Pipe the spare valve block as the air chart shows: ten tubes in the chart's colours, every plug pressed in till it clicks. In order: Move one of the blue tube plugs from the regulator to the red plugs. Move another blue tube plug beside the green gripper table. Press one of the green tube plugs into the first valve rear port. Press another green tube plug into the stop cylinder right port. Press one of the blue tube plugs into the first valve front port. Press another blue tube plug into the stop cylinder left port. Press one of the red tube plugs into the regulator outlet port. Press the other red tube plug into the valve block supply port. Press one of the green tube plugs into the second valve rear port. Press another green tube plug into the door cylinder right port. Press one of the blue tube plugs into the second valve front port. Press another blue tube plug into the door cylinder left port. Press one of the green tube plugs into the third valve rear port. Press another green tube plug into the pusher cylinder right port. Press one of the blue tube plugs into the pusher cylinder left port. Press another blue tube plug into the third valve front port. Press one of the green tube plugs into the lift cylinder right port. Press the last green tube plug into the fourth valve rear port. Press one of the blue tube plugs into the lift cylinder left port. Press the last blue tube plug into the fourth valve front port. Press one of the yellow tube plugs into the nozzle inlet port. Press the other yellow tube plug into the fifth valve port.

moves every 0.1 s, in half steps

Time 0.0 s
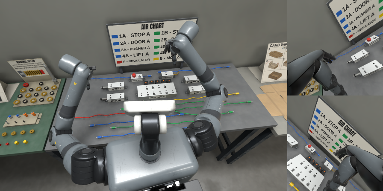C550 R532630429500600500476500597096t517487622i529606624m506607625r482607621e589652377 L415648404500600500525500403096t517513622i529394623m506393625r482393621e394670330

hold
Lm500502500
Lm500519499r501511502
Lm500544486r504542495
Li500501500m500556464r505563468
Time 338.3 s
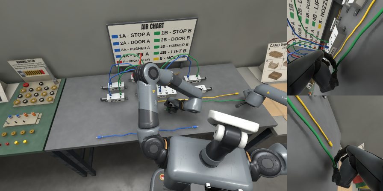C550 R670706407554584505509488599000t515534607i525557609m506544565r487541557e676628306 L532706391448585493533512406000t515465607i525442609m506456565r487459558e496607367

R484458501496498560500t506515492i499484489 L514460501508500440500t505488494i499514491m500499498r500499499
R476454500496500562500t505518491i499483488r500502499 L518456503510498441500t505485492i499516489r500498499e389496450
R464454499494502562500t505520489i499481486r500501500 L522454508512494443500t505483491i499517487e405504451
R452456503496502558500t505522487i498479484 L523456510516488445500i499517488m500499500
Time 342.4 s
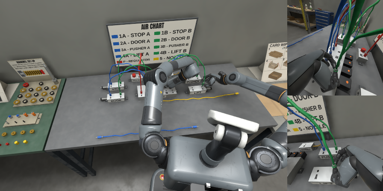C550 R596695436433574497513516598001t517533608i525557609m506546562r486544556e665635337 L531695442464574557573483567001t518466608i525442609m506454563r486456555e509625379

R500508500508500501500 L500504502489500511500
R500508500m500499501r500499501 L500506502491500509500
R500506500 L500504502
R498504500 L500504498
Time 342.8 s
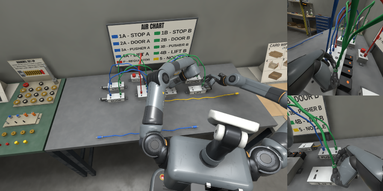C550 R596696436433574500513512598001t517533608i525557609m506545563r486543556e666636336 L531696442460575553573491568001t518466608i525442609m506454563r486456555e512628380

R500504500e504512500 L498506498
R500506500 L500506500
R502508498 L502506500
R500510498 L502508498
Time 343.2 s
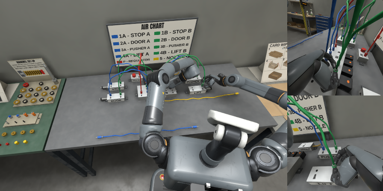C550 R596697436433574500513512598001t517534608i525557609m506545563r486543556e666638336 L531697442460575553573491568001t518466608i525442609m506454563r486456555e512628380

R500510498t503513494i499487492 L500510498
R500510498t503515493i499485490 Lt502490496i499512492r500501501
Rt504518491i499483488 Lt502487494i499514490
Rt504520489i498481486 Lt503485493i499515489
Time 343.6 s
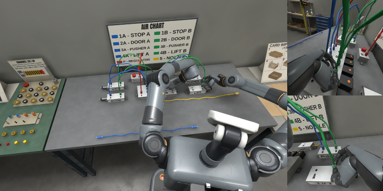C550 R596698436433574500513512598001t517534608i525557609m506545563r486543556e667638336 L531698442460575553573491568002t518467608i525443608m506454563r486457556e513629380

Rt505522487i499479484 Lt503482491i499517487
Rt505524486i498478483 Lt504480490i499519486
Ri498478482 Lt504478488i498521484
hold
L502504498492500495500
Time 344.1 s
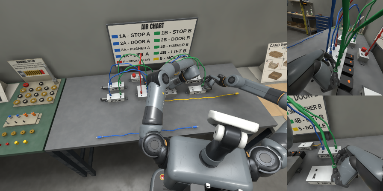C550 R596698436433574500513512598001t517534608i525557609m506545563r486543556e667638336 L531698442460575553573491568001t518466608i525443608m506454563r486457556e513629380

L502508496485498491500
R500508500 L500512498481498491500
R500512500 L500516500483500491500
R500516500 L500520500486500493500
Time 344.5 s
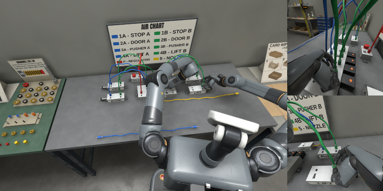C550 R596698436433574500513512598001t517534608i525557609m506545563r486543556e667639337 L531699441465582544572494569002t518467607i525443608m506454563r486457556e511630381

R500522500 L498522502
R500526500498500498500 L498522502
R500528500
R498524500
